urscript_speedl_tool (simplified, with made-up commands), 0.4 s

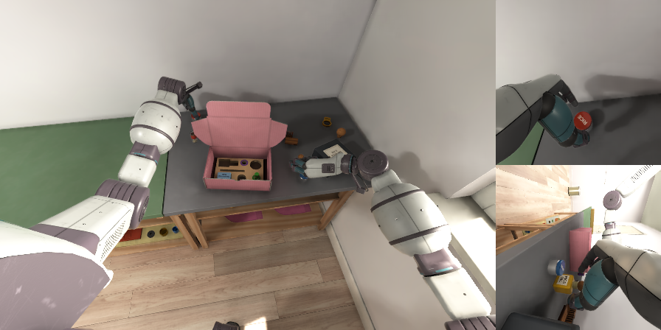R 210 648 516, -30 56 77, -95 -8 -31, 37, tips 21 18 154, 21 97 155, 9 54 93. L -265 657 835, 22 97 13, 47 1 -88, 43, tips 21 -14 153, 21 -102 155, 9 -54 93. Base. Camera 711, 0 79 61, 100 0 0

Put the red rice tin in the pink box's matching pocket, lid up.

right: speedl(in_tool([0.002, 0.000, 0.001, 0.00, 0.00, 0.00]), a=5)
right: rq_move(177)
right: set_thumb([0.000, 0.000, 0.000])
right: set_index([0.000, 0.000, 0.000])
right: set_middle([0.000, 0.000, 0.000])
left: speedl(in_tool([-0.009, 0.001, 0.051, 0.00, 0.00, 0.00]), a=5)
left: rq_move(186)
left: set_thumb([0.000, -0.016, 0.000])
left: set_index([0.000, 0.017, 0.000])
left: set_middle([0.000, 0.000, 0.000])
set_base([0.000, 0.000, 0.000])
